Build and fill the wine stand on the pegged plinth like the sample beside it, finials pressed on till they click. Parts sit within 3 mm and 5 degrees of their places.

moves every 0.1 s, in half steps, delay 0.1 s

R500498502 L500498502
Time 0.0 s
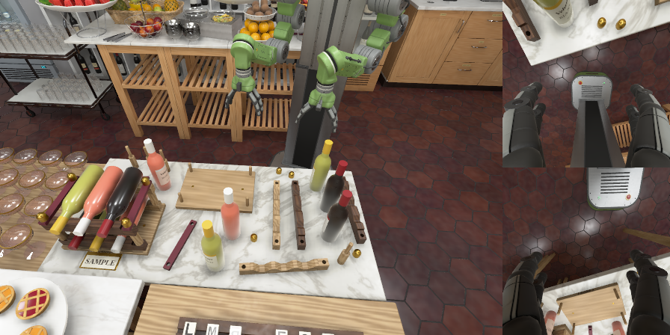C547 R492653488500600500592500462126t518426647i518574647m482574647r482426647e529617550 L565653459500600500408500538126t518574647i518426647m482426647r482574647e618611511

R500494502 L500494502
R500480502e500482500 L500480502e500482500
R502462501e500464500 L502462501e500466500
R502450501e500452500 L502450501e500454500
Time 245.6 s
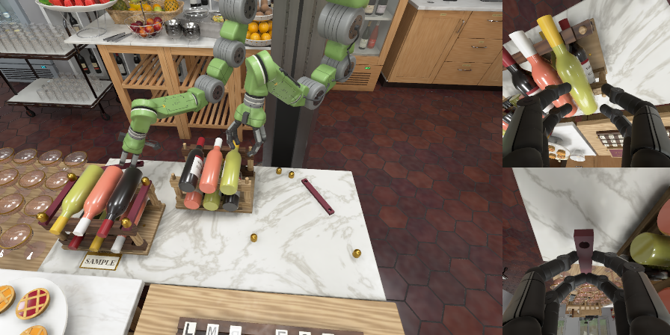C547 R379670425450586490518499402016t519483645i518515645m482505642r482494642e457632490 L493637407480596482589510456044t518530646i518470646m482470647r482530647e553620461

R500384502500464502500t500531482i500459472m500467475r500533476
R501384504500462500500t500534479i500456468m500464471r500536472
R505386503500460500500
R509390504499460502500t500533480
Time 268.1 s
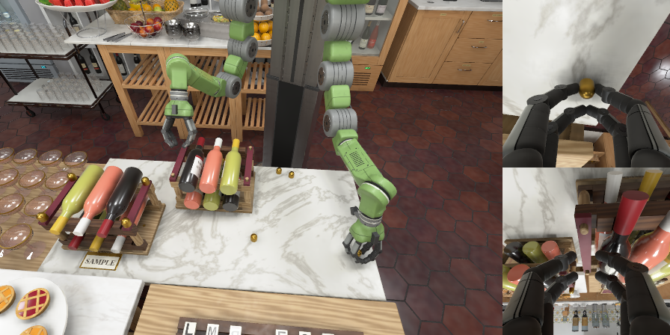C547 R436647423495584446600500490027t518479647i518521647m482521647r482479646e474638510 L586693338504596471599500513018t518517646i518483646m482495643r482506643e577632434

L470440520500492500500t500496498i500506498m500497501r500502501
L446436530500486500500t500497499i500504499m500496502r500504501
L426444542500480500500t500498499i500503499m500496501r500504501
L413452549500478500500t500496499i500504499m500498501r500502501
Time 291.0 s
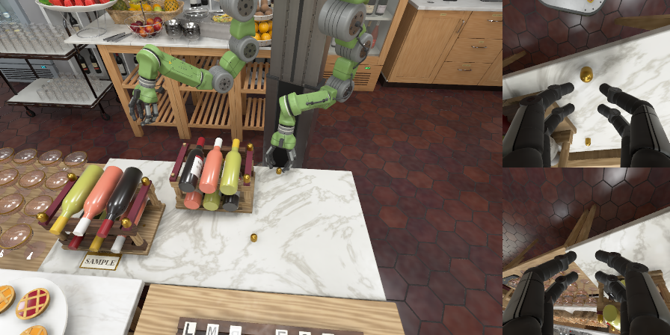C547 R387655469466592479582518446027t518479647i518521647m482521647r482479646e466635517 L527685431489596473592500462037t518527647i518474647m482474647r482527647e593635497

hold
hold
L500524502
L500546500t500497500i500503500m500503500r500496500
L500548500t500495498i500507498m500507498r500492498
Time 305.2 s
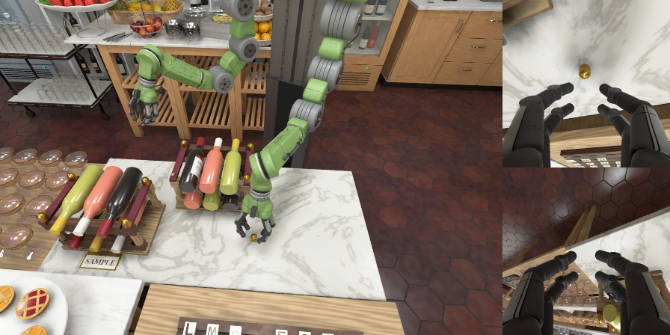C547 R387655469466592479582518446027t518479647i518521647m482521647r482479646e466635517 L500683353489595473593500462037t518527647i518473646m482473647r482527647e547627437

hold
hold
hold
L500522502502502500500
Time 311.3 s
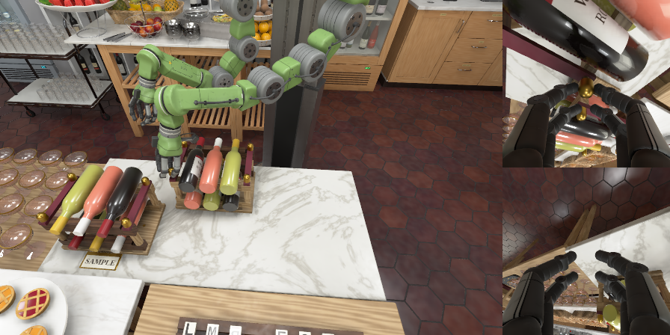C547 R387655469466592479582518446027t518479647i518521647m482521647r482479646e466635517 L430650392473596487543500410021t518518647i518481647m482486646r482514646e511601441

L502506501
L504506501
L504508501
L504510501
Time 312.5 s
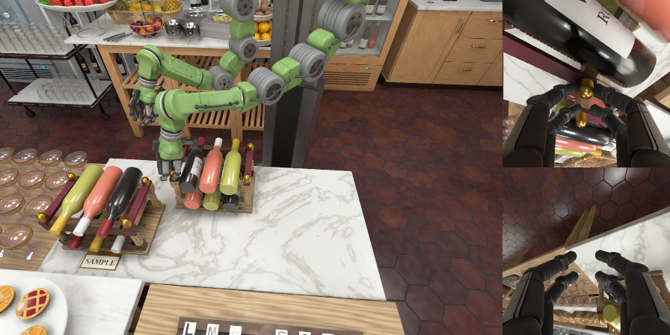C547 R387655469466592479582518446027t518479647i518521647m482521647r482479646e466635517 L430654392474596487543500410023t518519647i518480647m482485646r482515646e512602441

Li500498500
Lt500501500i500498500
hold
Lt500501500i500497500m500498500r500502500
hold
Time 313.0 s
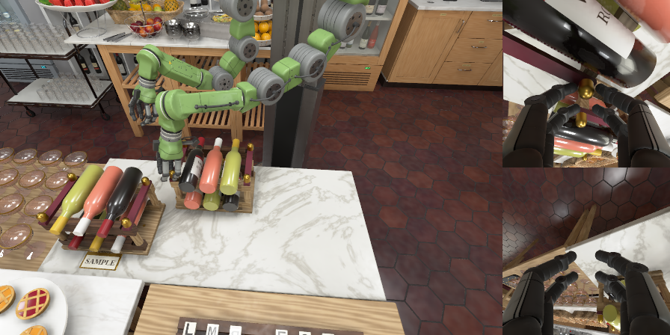C547 R387655469466592479582518446027t518479647i518521647m482521647r482479646e466635517 L430654392474596487543500410027t518521647i518478647m482483646r482518646e512602441

hold
Lt500501500
L504490501t500499500i500501500m500501500r500499500
L504476501i500502500
L502466501t500494500i500506500m500504501r500496501
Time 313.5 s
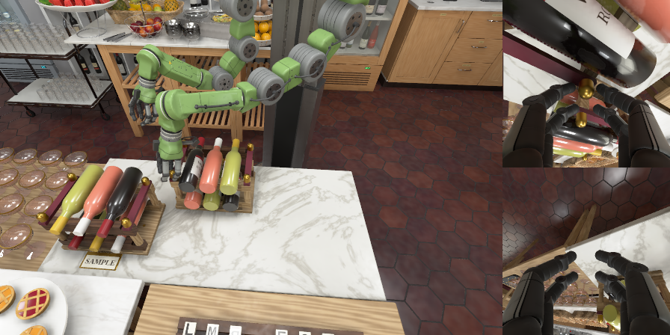C547 R387655469466592479582518446027t518479647i518521647m482521647r482479646e466635517 L430653392474596487543500410030t518522647i518476647m482481646r482519646e512602441

L502464501t500494500i500506500
L502472501t500494499i500506499m500504500r500496500
L504484501t500494500i500506500m500506500r500494500
Lt500494500i500506500m500506500r500494500
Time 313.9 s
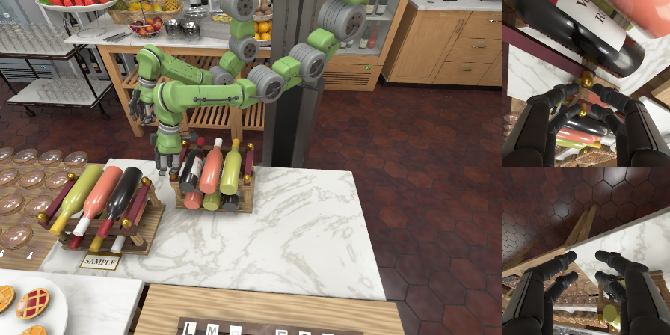C547 R387655469466592479582518446027t518479647i518521647m482521647r482479646e466635517 L430647392473596487543500410018t518516647i518482647m482485647r482516647e511599441

Lt500495500i500505500m500505500r500495500
L502500500t500494500i500506500m500506500r500494500
L502502501t500494500i500506500m500506500r500494500
L502508501i500506500r500495500
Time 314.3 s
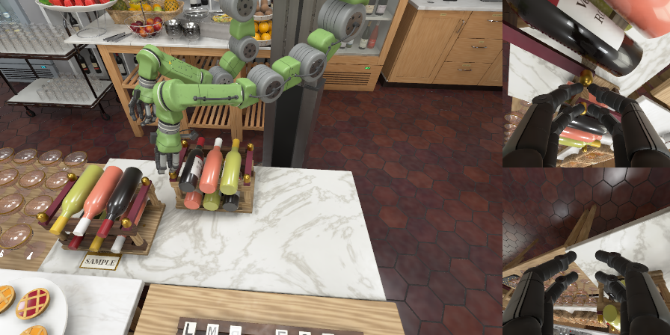C547 R387655469466592479582518446027t518479647i518521647m482521647r482479646e466635517 L430647392474596487543500410005t518509647i518488647m482491647r482509647e511599441

L504518501t501499499i500504499m500502499r500498499
L504524501t501490495i500515493m500516492r500484492
L506534500t500476486i500533479m500534478r500466478
L506544500t500465475i500546462m500546460r500454460
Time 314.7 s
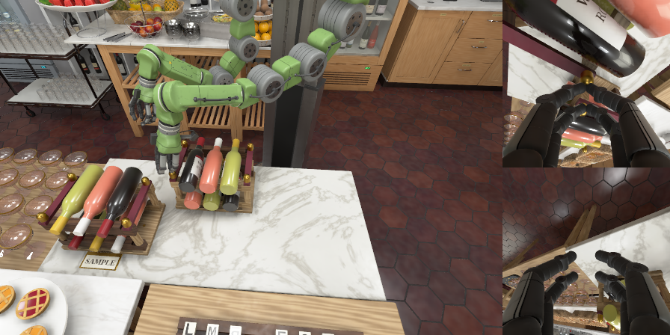C547 R387654470466591479582518446027t518479647i518521647m482521647r482479646e466635517 L429648392473595487543500410000t518506647i518492647m482494647r482506647e511600441

L504554501t500464473i500548459m500547457r500453457
L504564501i500546461r500453458
L506574500m500546458
L506580500
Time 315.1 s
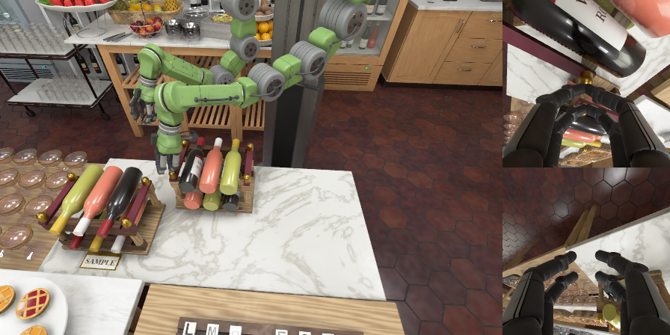C547 R387654470465591479582518446027t518479647i518521647m482521647r482479646e466635517 L429648392472595486543499410000t518503645i518493645m482496646r482505646e511599441

Lt501467475
Li500546462
hold
hold
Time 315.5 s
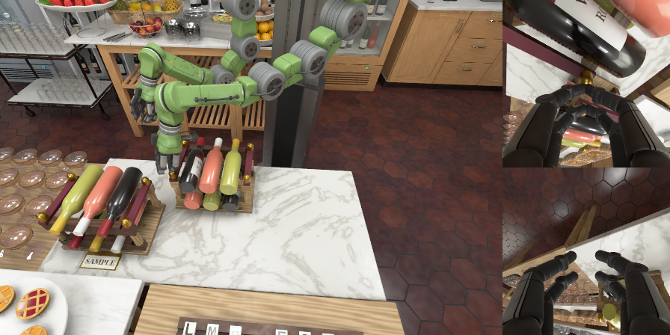C547 R388654470465591478582518445027t518479647i518521647m482521647r482479646e466635517 L429648392472595486543499410000t518503645i518493644m482496646r482505646e510598441

L506550500
L504522501t501468476i500546463m500546459r500454459
L502496500t501479486i500534477m500534474r500466474
L502468500t501503498i500506496m500505494r500494494
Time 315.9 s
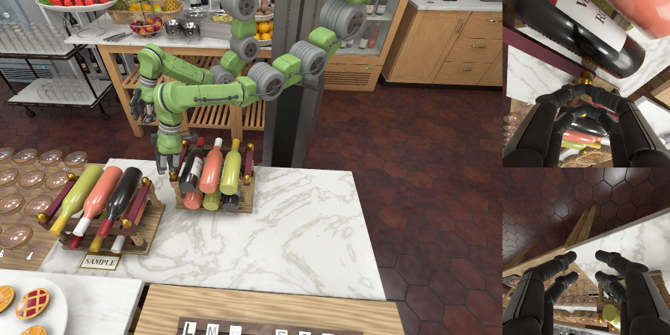C547 R387654470465591479582518446027t518479647i518521647m482521647r482479646e466636517 L430648392474596487543500410000t518503644i518494644m482496646r482505646e510598441

L502442500t500521502i500484502m500482500r500518500
L505424503t500521502i500480502m500479501r500520501
L507424504i500481503
L505428503
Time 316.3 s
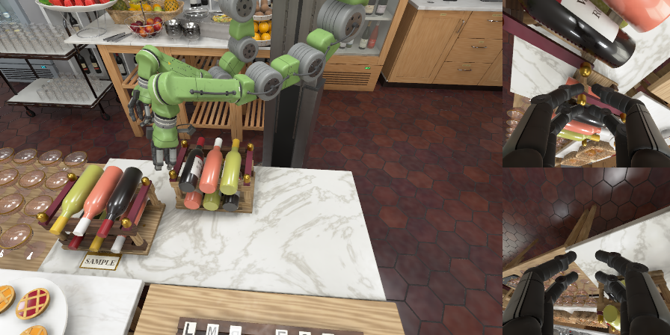C547 R386655469466592479582518446027t518479647i518521647m482521647r482479646e466635517 L429639392474596488543500410019t518519646i518484645m482484646r482516646e510596440

L502440500
L501452498
L502466500
L504474501
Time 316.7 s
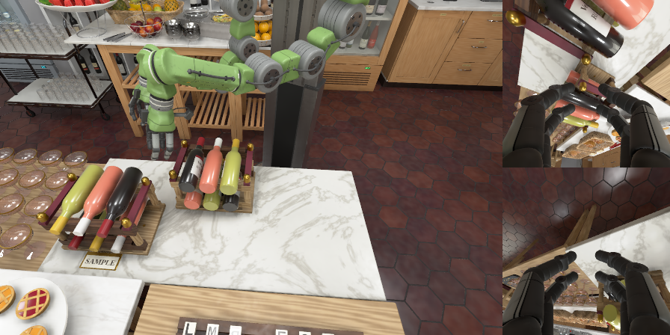C547 R387655469466592479582518446027t518479647i518521647m482521647r482479646e466635517 L429626392473596487543500410035t518525647i518475647m482475647r482525647e509589440

L505484503
hold
hold
hold
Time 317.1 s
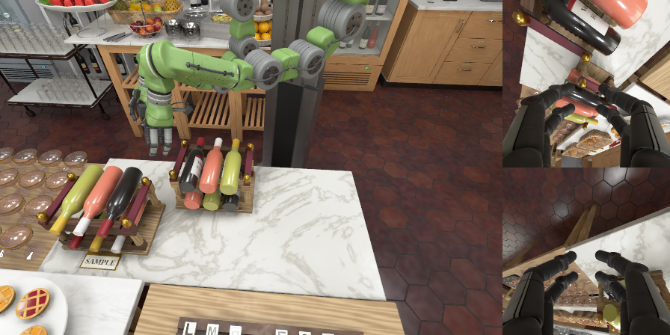C547 R387654469466591479582518446027t518479647i518521647m482521647r482479646e466635517 L429623392473596487543500410035t518525647i518475647m482475647r482525647e508587439

hold
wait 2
L506498500
hold
hold
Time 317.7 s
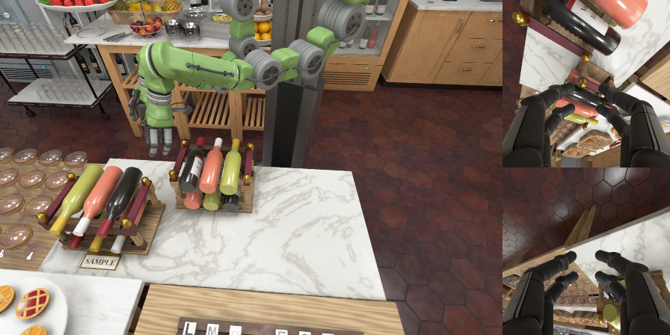C547 R387655469466592479582518446027t518479647i518521647m482521647r482479646e466635517 L429623392474596487543500410035t518525647i518475647m482475647r482525647e508587439

hold
hold
hold
hold
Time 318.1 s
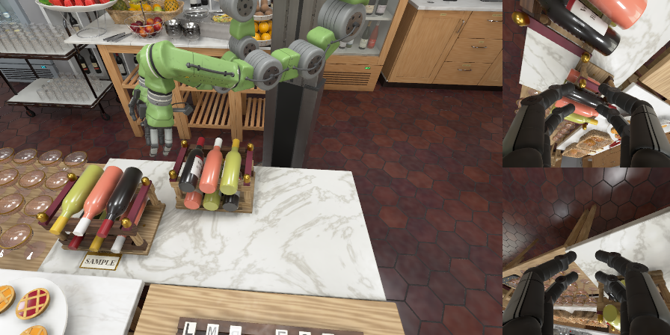C547 R387655469466592479582518446027t518479647i518521647m482521647r482479646e466635517 L429623392474596487543500410035t518525647i518475647m482475647r482525647e508587439

hold
hold
hold
hold
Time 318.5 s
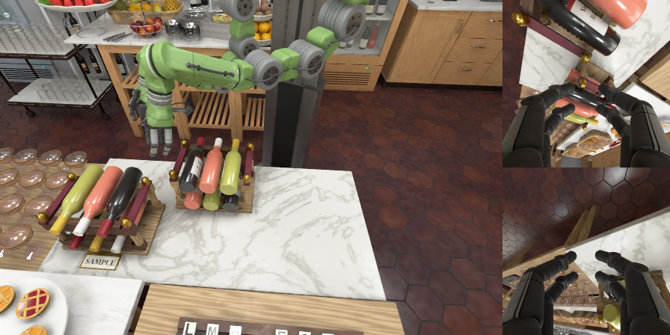C547 R387655469466592479582518446027t518479647i518521647m482521647r482479646e466635517 L429623392474596487543500410035t518525647i518475647m482475647r482525647e508587439

done
